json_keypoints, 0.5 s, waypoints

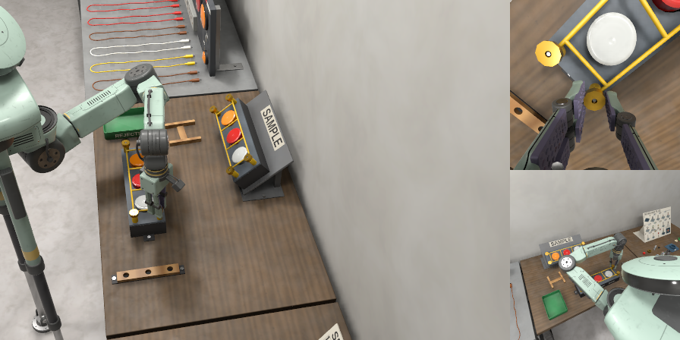R 446 -309 103, 0 1 -100, 89 46 0, 23. Base. Camera -49 -1414 1423, 43 58 -70, 83 -55 6
{"arm": {"points": [446.5, -309.3, 222.9, 427.2, -318.8, 102.9, 465.7, -298.7, 103.0]}, "base": [0.0, 0.0, 0.000]}

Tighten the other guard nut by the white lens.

{"arm": {"points": [446.1, -310.4, 223.7, 418.2, -319.7, 103.7, 473.2, -299.1, 103.7]}}
